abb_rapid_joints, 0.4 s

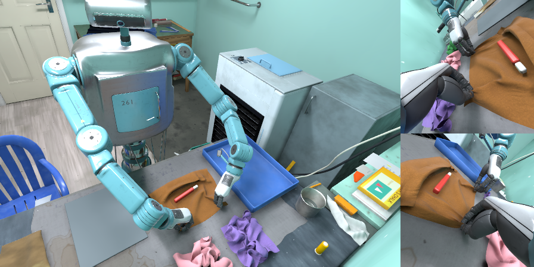R joints 73 0 -81 20 114 -60 -81, 587 -30 14, -1 4 -100, 9 99 3, 0, tips 16 44 122, 21 57 124, 4 57 124. L joints 53 28 -49 70 71 -59 -39, 576 156 31, 3 -1 -100, -50 87 -2, 0, tips 15 -44 122, 19 -57 125, 4 -55 124. Torso joints 317. Base. Camera 945 -253 814, -62 46 -64, 53 84 9
T_ROB_R: MoveAbsJ [73.5,-0.1,-80.6,20.2,114.1,-59.6,-80.9], vmax, fine, tool0;
T_ROB_R: g_MoveTo 0.0;
T_ROB_R: Set_thumb [15.8,43.6,121.8];
T_ROB_R: Set_index [21.3,56.6,124.5];
T_ROB_R: Set_middle [4.3,56.8,123.6];
T_ROB_L: MoveAbsJ [53.0,28.3,-48.7,70.3,71.2,-58.8,-38.8], vmax, fine, tool0;
T_ROB_L: g_MoveTo 0.0;
T_ROB_L: Set_thumb [14.9,-43.8,122.3];
T_ROB_L: Set_index [19.5,-56.9,125.0];
T_ROB_L: Set_middle [4.1,-54.7,123.8];
Set_torso [317.3];
Set_base [0.0,0.0,0.0];

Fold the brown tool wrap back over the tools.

T_ROB_R: MoveAbsJ [73.5,5.3,-82.5,31.7,111.9,-55.5,-73.1], vmax, fine, tool0;
T_ROB_R: Set_thumb [18.0,62.1,113.9];
T_ROB_R: Set_index [20.4,41.5,118.4];
T_ROB_R: Set_middle [4.5,50.9,121.7];
T_ROB_L: MoveAbsJ [53.0,28.6,-48.4,70.8,71.4,-58.9,-38.8], vmax, fine, tool0;
T_ROB_L: Set_thumb [17.7,-62.5,113.9];
T_ROB_L: Set_index [19.6,-40.0,117.9];
T_ROB_L: Set_middle [4.5,-49.0,120.9];
Set_base [-0.2,0.0,0.0];
